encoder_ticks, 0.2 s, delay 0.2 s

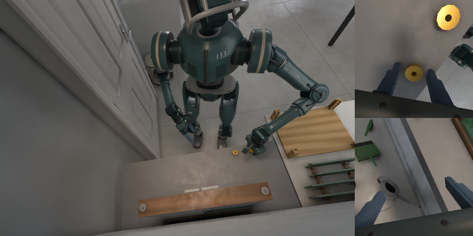R joints -27 18 -18 122 -145 51 -90, 292 -73 46, 42 60 -68, 83 5 56, 110. L joints 25 58 -62 110 -130 73 -7, 326 275 14, 0 0 -100, -84 -54 0, 48. Torso joints 485. Base. Camera 709 75 1076, -44 -22 -87, -18 97 -16
1736,2253,1843,3433,402,2624,1020,110,2330,2710,1339,3304,568,2879,1968,48,485,0,0,2048

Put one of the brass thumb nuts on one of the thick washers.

1736,2253,1843,3433,402,2624,1020,110,2329,2710,1338,3303,567,2877,1968,16,485,0,0,2048
